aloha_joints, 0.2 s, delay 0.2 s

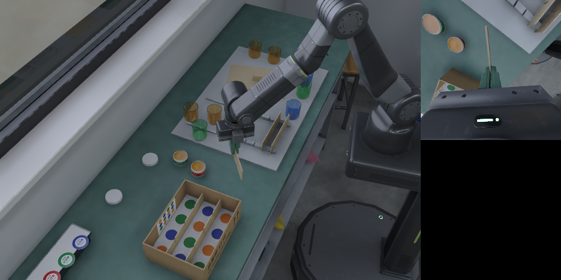R joints -31 45 86 0 50 93, 530 203 960, 0 0 -100, -88 -47 0, 2. Torso joints 535. Base. Camera 310 1194 2066, 20 -66 -72, -96 -28 -1
[-0.536, 0.778, 1.501, -0.001, 0.865, 1.620, 0.02, 0.535, 0.000, 0.000, 0.000]

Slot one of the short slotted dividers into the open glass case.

[-0.668, 0.889, 1.269, -0.005, 0.983, 1.458, 0.00, 0.535, 0.000, 0.000, 0.000]
